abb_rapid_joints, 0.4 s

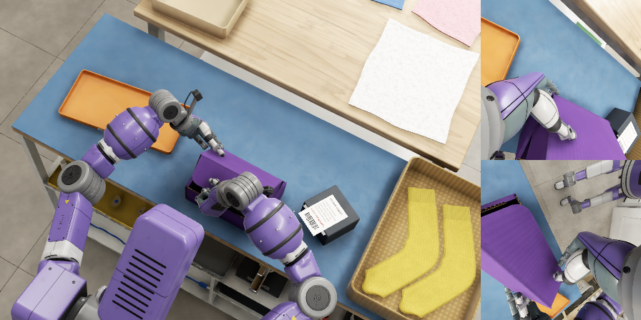R joints 131 28 -73 98 -77 79 47, 547 41 954, 58 61 -54, -69 2 -72, 5, tips 15 32 124, 16 60 125, 7 43 74, -10 40 66. L joints 117 28 -59 57 -87 81 -95, 687 84 894, -16 -89 -42, -56 -27 79, 59, tips 15 4 124, 15 -97 125, 6 -44 74, -10 -40 66. Torso joints 251. Base. Camera -120 -275 2560, 43 16 -89, 47 -88 7
T_ROB_R: MoveAbsJ [130.8,28.1,-72.6,97.7,-77.1,79.4,46.8], vmax, fine, tool0;
T_ROB_R: g_MoveTo 4.7;
T_ROB_R: Set_thumb [15.1,32.1,124.4];
T_ROB_R: Set_index [15.6,60.2,125.1];
T_ROB_R: Set_middle [6.5,43.3,73.9];
T_ROB_R: Set_ring [-9.9,40.4,65.7];
T_ROB_L: MoveAbsJ [116.5,28.4,-58.8,57.3,-87.2,81.0,-95.3], vmax, fine, tool0;
T_ROB_L: g_MoveTo 58.7;
T_ROB_L: Set_thumb [15.5,3.6,124.4];
T_ROB_L: Set_index [15.0,-96.6,125.0];
T_ROB_L: Set_middle [6.1,-43.6,74.1];
T_ROB_L: Set_ring [-9.9,-40.0,65.7];
Set_torso [251.3];
Set_base [0.0,0.0,0.0];

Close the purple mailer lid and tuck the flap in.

T_ROB_R: MoveAbsJ [126.9,29.6,-75.3,101.2,-84.6,74.1,45.9], vmax, fine, tool0;
T_ROB_R: g_MoveTo 5.6;
T_ROB_R: Set_thumb [15.2,31.3,124.2];
T_ROB_R: Set_index [15.0,62.1,125.5];
T_ROB_R: Set_middle [6.5,43.3,74.0];
T_ROB_R: Set_ring [-9.9,41.1,65.0];
T_ROB_L: MoveAbsJ [114.6,31.0,-58.6,62.9,-88.8,77.6,-99.6], vmax, fine, tool0;
T_ROB_L: Set_thumb [15.0,3.4,124.4];
T_ROB_L: Set_index [15.0,-97.3,125.6];
T_ROB_L: Set_middle [6.3,-43.5,74.2];
T_ROB_L: Set_ring [-9.7,-40.1,65.3];
Set_torso [252.9];
Set_base [0.0,0.2,0.0];
